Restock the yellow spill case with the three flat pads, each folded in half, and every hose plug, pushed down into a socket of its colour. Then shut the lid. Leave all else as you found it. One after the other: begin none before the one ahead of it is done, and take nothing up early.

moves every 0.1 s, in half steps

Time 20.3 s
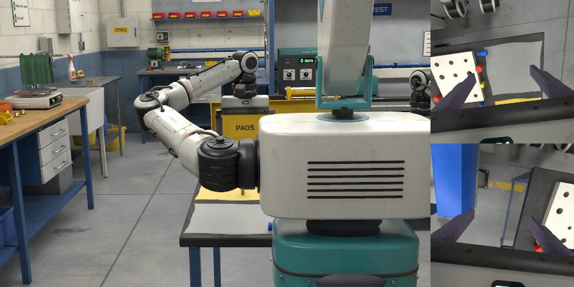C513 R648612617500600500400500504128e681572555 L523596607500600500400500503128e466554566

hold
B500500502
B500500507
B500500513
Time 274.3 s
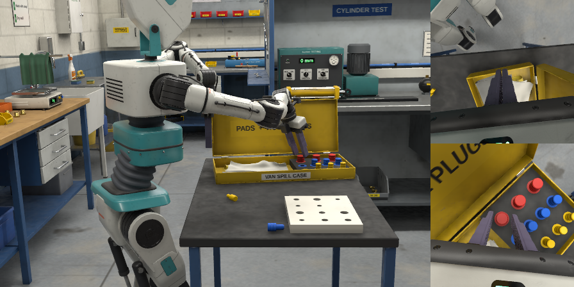C513 R584631760532591528566500425042e545574668 L492619741500600500499500600003e461531806

R475460464504484500500
R460470446506474501500
R453484436508470501500
R451496434508468501500
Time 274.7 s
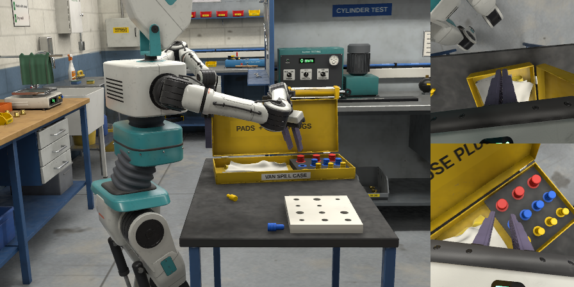C513 R576624749527589538578503437034e548574650 L492619741500600500499500600003e460531807

R449502433506468501500
R449502433506468501500
R449502433508466501500
R449502433508468501500e476492404
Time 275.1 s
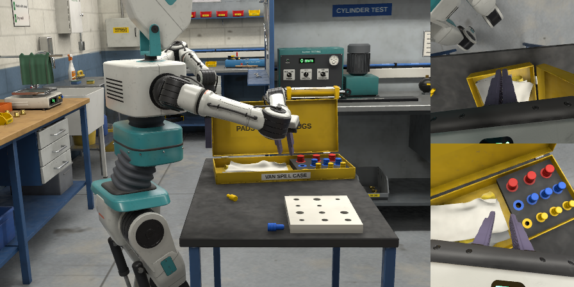C513 R565624734517586548591505458034e545575628 L492619741500600500499500600003e460531807

R449502433508468501500e472484407
R447504433508468501500
R447504433508468501500
R447504433508468501500
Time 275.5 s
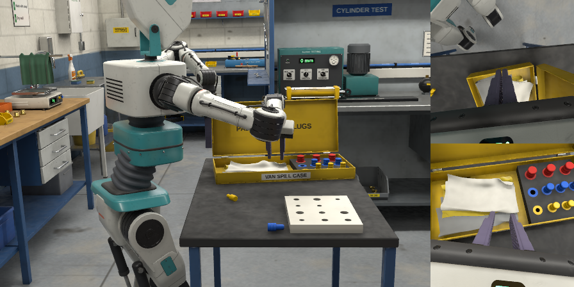C513 R554624719505583556598506481034e537571608 L492619741500600500499500600003e460531807

R449502433508468501500
R450504432508468501500
R448504431508468501500
R448504431508468501500
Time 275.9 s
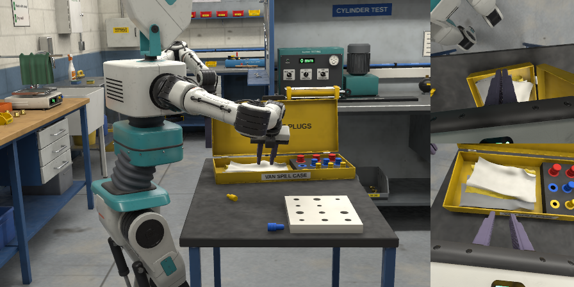C513 R542625704492579561600506506034e526564592 L492619741500600500499500600003e460531807

R450504432508466501500
R450506432508466499500
R450506430506468499500
R450506430506468501500
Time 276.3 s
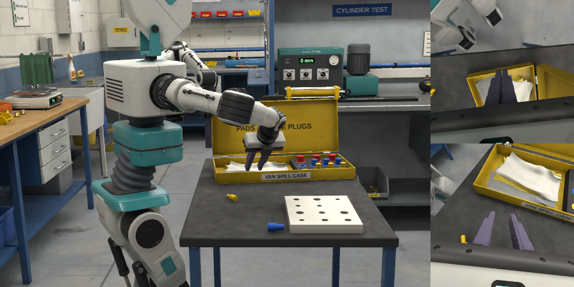C513 R531626689478575562595504530034e515554582 L492619741500600500499500600003e461531807

R450508430508468501500
R452512428508468501500
R454518430508468499500
R457526434506472499500
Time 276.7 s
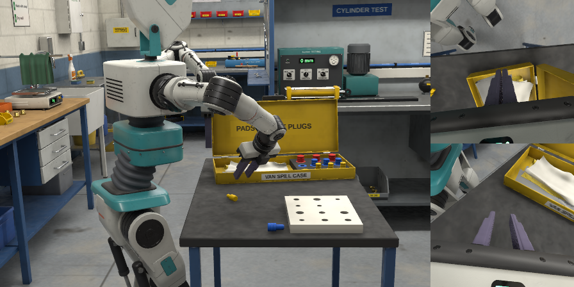C513 R521629673463572559586501552034e507546578 L492619741500600500499500600003e461531807

R466540449504482500500
R477552466
R487552485
R494546498
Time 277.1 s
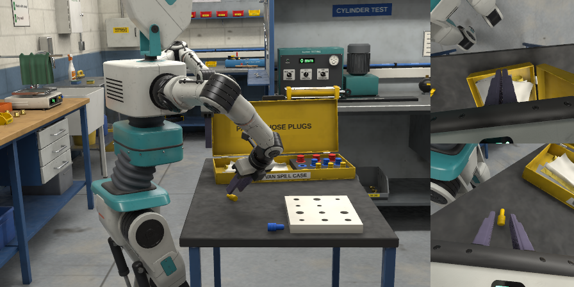C513 R515639665459570558581500558034e507546578 L492619741500600500499500600003e461531807

R498534502
R500524500
R500512500
R500504500
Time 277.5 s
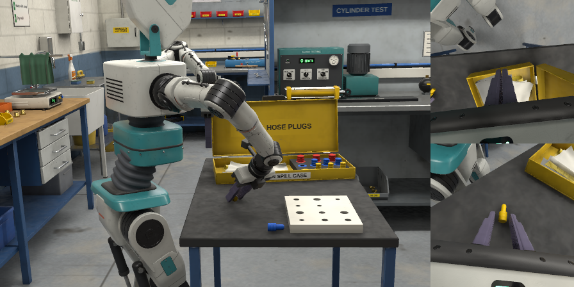C513 R515644665459570558581500558034e510549579 L492619741500600500499500600003e461531806

hold
hold
R500500504
R499500506
hold
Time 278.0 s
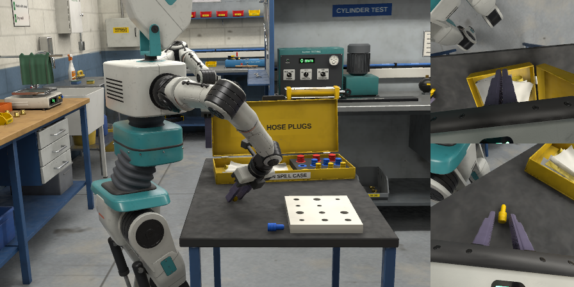C513 R515645666459571558581500558034e510549579 L492619741500600500499500600003e461531806

hold
hold
R500498500500500500466
hold
R500500500
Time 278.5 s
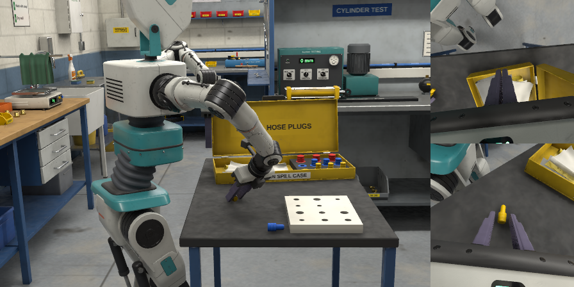C513 R515644666459571558581500558034e510549579 L492619741500600500499500600003e461531806

hold
hold
hold
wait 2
R500492500
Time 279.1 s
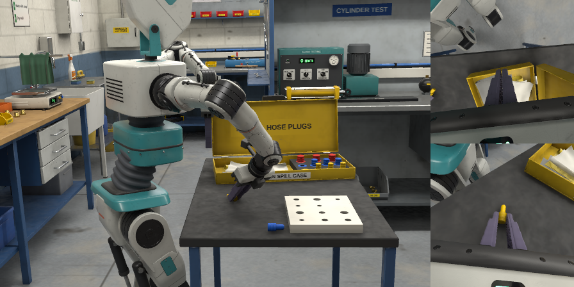C513 R515644666459571558581500558018e510549579 L492619741500600500499500600003e461531806

R500482500
R500472500500496496500
R502466500499492490500
R506458502500486482500e477484490
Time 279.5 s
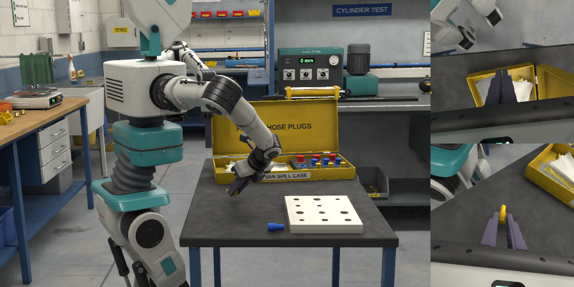C513 R515639666460572556579497561018e508546578 L492619741500600500499500600003e461531806

R510454503500480476500
R519458512500478472500
R526464520498476472500
R532470527498476472500
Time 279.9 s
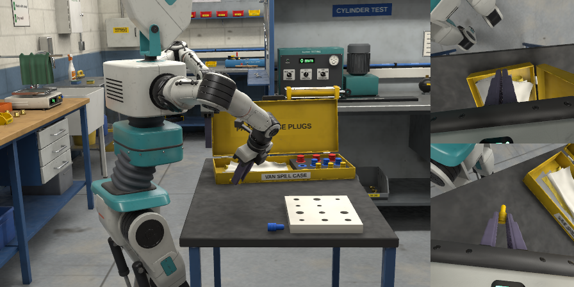C513 R519629668467581549566482573018e505545577 L492619741500600500499500600003e461531806

R536474531500478472500
R539480533500478472500
R541488536498478472500
R543492536499478470500
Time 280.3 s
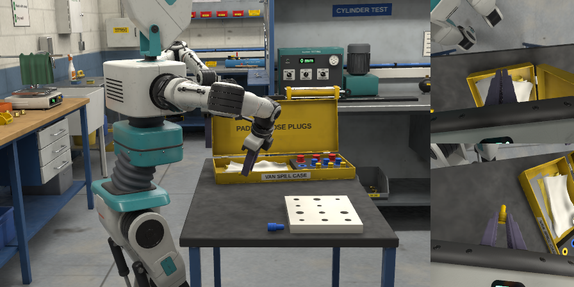C513 R527625676477587544547471583018e512551580 L492619741500600500499500600003e461531806

R543492536501478470500
R543492536500478472500
R545494536498476472500
R545496538499476470500
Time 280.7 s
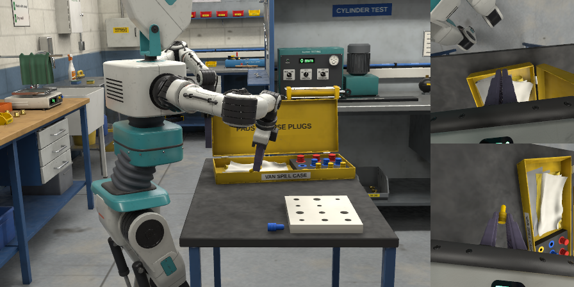C513 R537623684489591540524463590018e520558586 L492619741500600500499500600003e461531806

R543496538501478470500
R543494538501478470500
R543494538499478470500
R545494538499478470500
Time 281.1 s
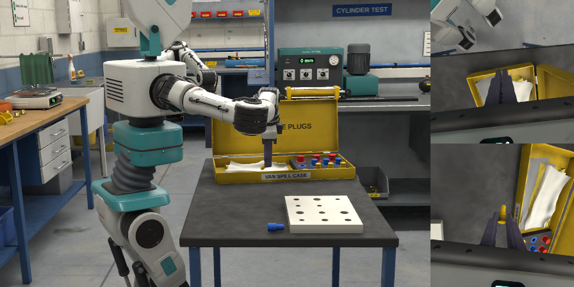C513 R547622692503592539499461592018e528564593 L492619741500600500499500600003e461531806

R545496538500478472500e525514532
R543496538500478472500e523510532
R543496538499478470500
R543496538499478470500
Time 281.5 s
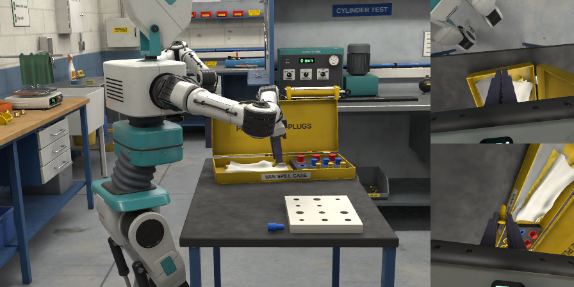C513 R557621701517590540474465590018e533567600 L492619741500600500499500600003e461531806

R543496538501476470500
R543496540500476472500
R543496540500478472500
R543496540499478470500
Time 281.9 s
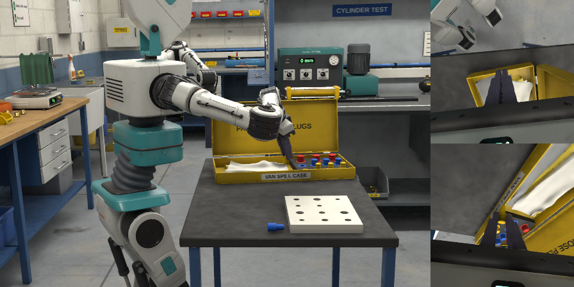C513 R565621708527586543454472584018e537571606 L492619741500600500499500600003e461531806

R543496540499478470500
R543500540501478470500
R543502540501478470500
R541508540500478472500
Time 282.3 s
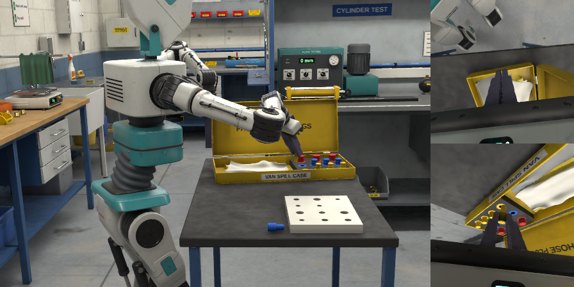C513 R576620718539578549433488573018e539573611 L492619741500600500499500600003e461531806

R539512539500478472500
R533518533500482478500
R526524526499488486500
R517526515
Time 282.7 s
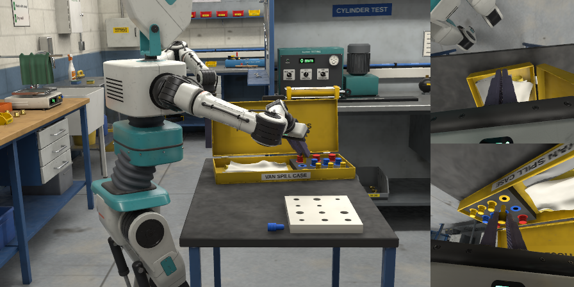C513 R583624726544571554423500563018e540577616 L492619741500600500499500600003e461531806

R507528509500500498500
R504522504
R502516502
hold
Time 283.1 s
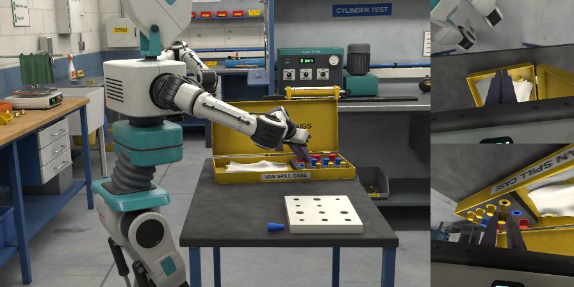C513 R585629727545571554423501563018e540579617 L492619741500600500499500600003e461531806

hold
hold
R498500502
R498502504
R498506504
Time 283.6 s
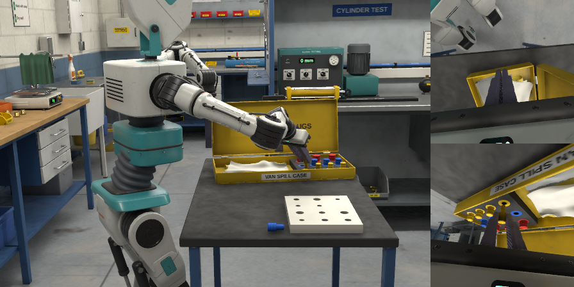C513 R584630728545571554423501563018e540579617 L492619741500600500499500600003e461531806

R500508500
R500508500
R500510500
R500512500
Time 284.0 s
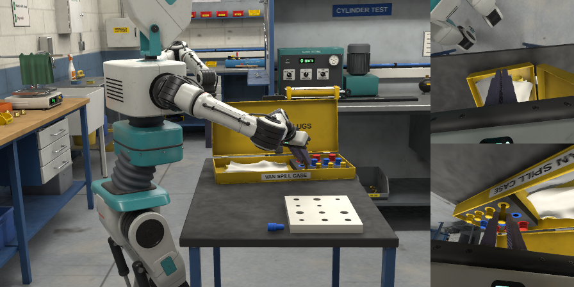C513 R584632728545571554423501564018e540580618 L492619741500600500499500600003e461531806

R500512500
hold
hold
hold
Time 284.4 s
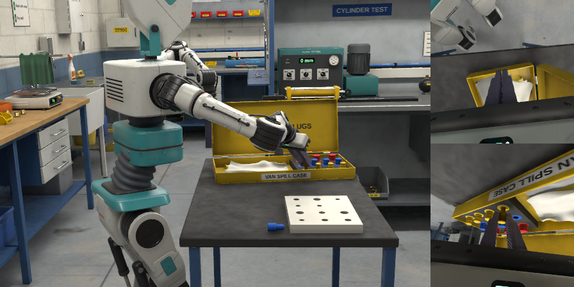C513 R584633728545571554423501563018e539581618 L492619741500600500499500600003e461531806

hold
R500504500
R500512500
R500516500
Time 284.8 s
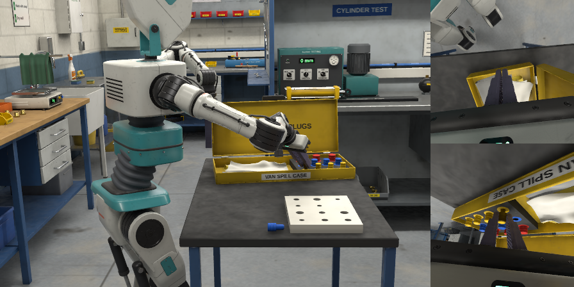C513 R584635728545571554423501563018e539581618 L492619741500600500499500600003e461531806

R500514500
R500516500
R500516502
R500512502
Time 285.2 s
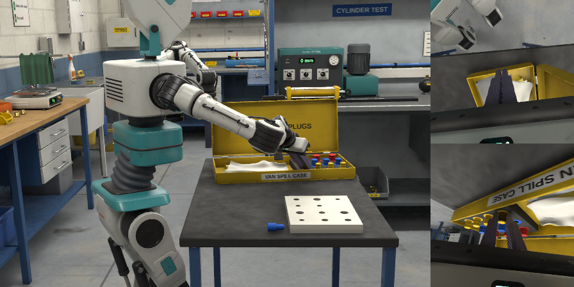C513 R584637728546570555423501564018e539582618 L492618741500600500499500600003e461531806

hold
R500508500
R500504500
R500502500
hold
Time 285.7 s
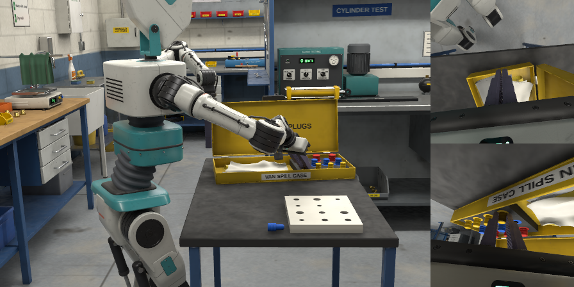C513 R584637728545571554423501563018e539582618 L492619741500600500499500600003e461531807

hold
R500502500500500500515
hold
hold
hold
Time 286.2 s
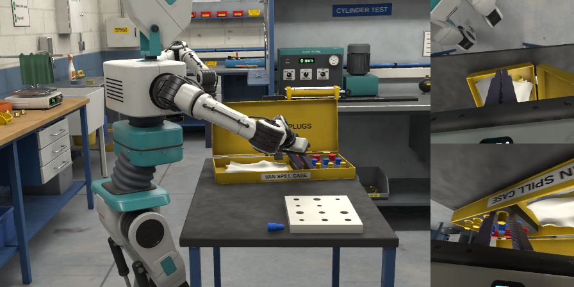C513 R584637728545571554423501564033e539582618 L492619741500600500499500600003e461531806

R500500502
hold
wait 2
R498484498500500500506
R495470494
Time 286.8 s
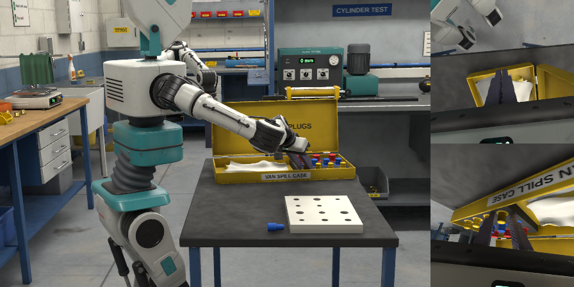C513 R584636728545571554423501563033e539582618 L492619741500600500499500600003e461531806

R496458482
R497450466
R499452440500508502500
R501462418500516502500
